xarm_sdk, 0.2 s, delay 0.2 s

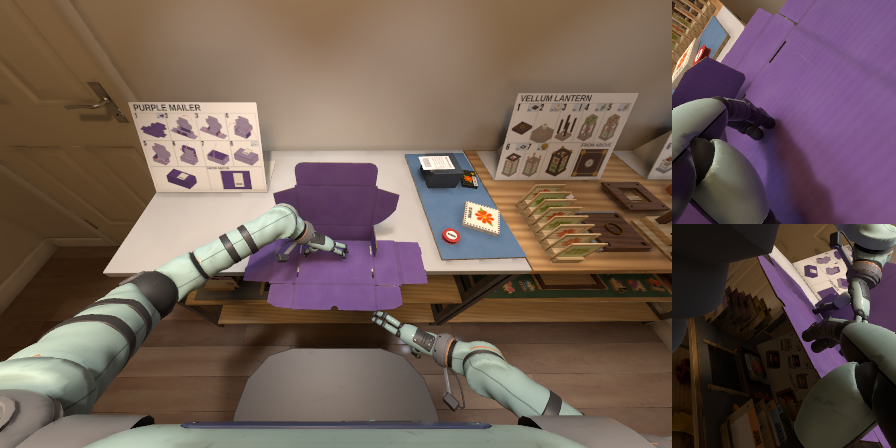R 221 -146 783, 21 30 -93, 54 76 36, 81, tips 13 -31 89, 18 110 90, 4 110 91. L 439 34 805, 7 -1 -100, 1 100 -1, 81, tips 12 20 97, 17 -99 98, 2 -99 97. Base. Head 0 49. Camera 105 1 1411, 60 0 -80, 0 -100 0
right.set_servo_cartesian([220.6, -146.1, 783.4, 158.6, -0.4, 144.6])
right.set_gripper_position(850)
right.move_thumb(12.7, -31.2, 89.3)
right.move_index(17.7, 110.0, 90.1)
right.move_middle(3.6, 110.4, 91.1)
left.set_servo_cartesian([439.3, 34.2, 805.1, -179.3, 4.2, 179.5])
left.set_gripper_position(850)
left.move_thumb(12.0, 20.3, 96.9)
left.move_index(17.1, -98.6, 97.9)
left.move_middle(1.6, -99.5, 97.1)
base.move(0.0, 0.0, 0.0)
head.move(0.1, 48.6)

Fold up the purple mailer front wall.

right.set_servo_cartesian([239.3, -92.9, 732.1, 154.3, 0.2, 143.2])
right.move_thumb(13.3, -31.2, 89.3)
right.move_index(17.6, 110.0, 90.1)
right.move_middle(3.7, 110.5, 90.4)
left.set_servo_cartesian([438.3, 34.9, 793.2, -180.9, 3.7, 179.4])
left.move_thumb(12.7, 17.7, 98.1)
left.move_index(17.5, -96.5, 98.8)
left.move_middle(2.9, -98.3, 99.2)
base.move(-0.1, -0.1, 0.0)
